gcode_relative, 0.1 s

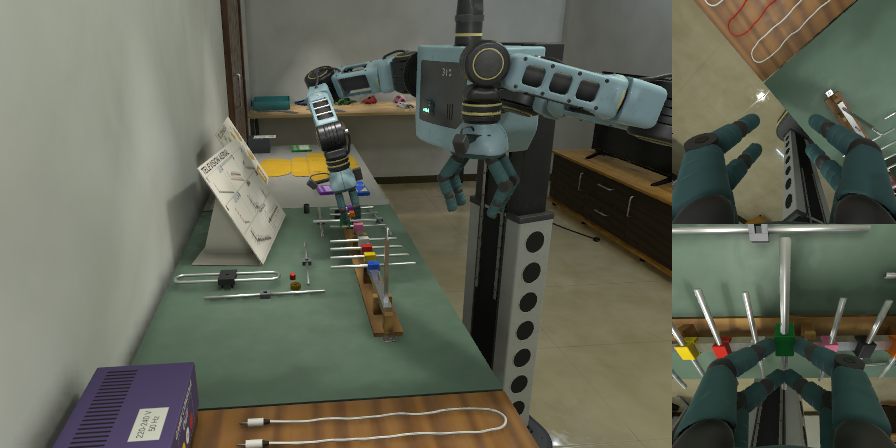R 278 -155 119, -22 7 -97, -29 -96 0, 14, tips 19 -14 130, 19 16 131, -19 5 127, -19 -6 127. L 294 409 313, -2 1 -100, 56 -83 -1, 50, tips 19 33 131, 19 -33 131, -19 -33 131, -19 33 131. Base. Camera 817 1126 579, -34 -88 -33, -93 36 -1

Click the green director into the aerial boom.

T1 G91 G1 X-7.2 Y0.7 Z-5.5 A0.1 B0.2 C0.1 S0.2
T2 G91 G1 X0.0 Y0.0 Z0.0 A0.0 B0.0 C0.0 S49.8
